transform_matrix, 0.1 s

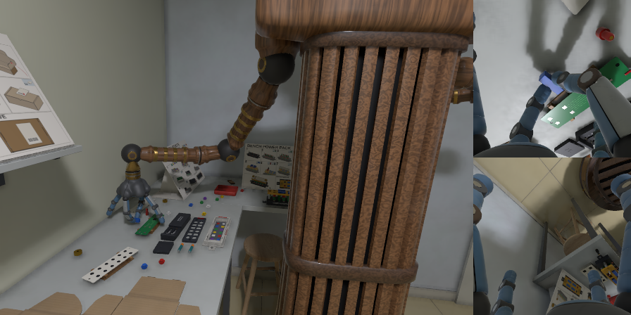R 428 -348 287, 0 0 -100, 0 100 0, 195, tips 0 -110 179, 109 0 179, 0 109 179, -109 0 179. L 120 797 35, 0 0 -100, 99 -12 0, 9, tips 0 13 179, 127 0 172, 0 -16 179, -126 0 172. Base. Camera -856 294 553, 97 7 -23, 9 -100 4
right matrix: -1.000 0.001 -0.001 0.428 0.001 1.000 -0.002 -0.348 0.001 -0.002 -1.000 0.287; gripper: 0.195; thumb: 0.000 -0.110 0.179; index: 0.109 0.000 0.179; middle: 0.000 0.109 0.179; ring: -0.109 0.000 0.179
left matrix: 0.120 0.993 0.000 0.120 0.993 -0.120 0.002 0.797 0.002 -0.001 -1.000 0.035; gripper: 0.009; thumb: 0.000 0.013 0.179; index: 0.127 0.000 0.172; middle: 0.000 -0.016 0.179; ring: -0.126 0.000 0.172
base: 0.000 0.000 0.000

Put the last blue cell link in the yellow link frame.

right matrix: -1.000 0.001 -0.001 0.428 0.001 1.000 -0.001 -0.348 0.001 -0.001 -1.000 0.287
left matrix: 0.120 0.993 0.000 0.121 0.993 -0.120 0.001 0.795 0.001 0.000 -1.000 0.069; gripper: 0.000; thumb: 0.000 0.005 0.175; index: 0.121 0.000 0.175; middle: 0.000 -0.004 0.173; ring: -0.118 0.000 0.176
